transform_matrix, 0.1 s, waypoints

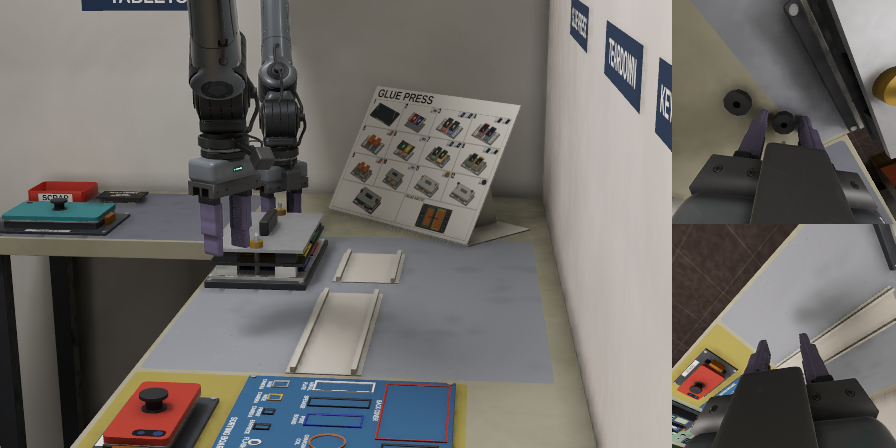R 48 -301 142, 0 0 -100, 52 85 0, 43. L 28 264 18, 0 0 -100, -72 -69 0, 45. Base. Camera 380 -1779 556, -12 96 -25, 99 12 -1
right matrix: -0.852 0.523 0.000 0.048 0.523 0.852 0.001 -0.301 0.001 0.000 -1.000 0.142; gripper: 0.043
left matrix: 0.690 -0.723 -0.004 0.028 -0.723 -0.690 0.000 0.264 -0.003 0.003 -1.000 0.018; gripper: 0.045
base: 0.000 0.000 0.000

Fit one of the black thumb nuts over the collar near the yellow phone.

right matrix: -0.847 0.531 0.000 0.048 0.531 0.847 0.000 -0.301 0.000 0.000 -1.000 0.143
left matrix: 0.696 -0.718 -0.004 0.028 -0.718 -0.696 0.001 0.263 -0.004 0.002 -1.000 0.018; gripper: 0.006
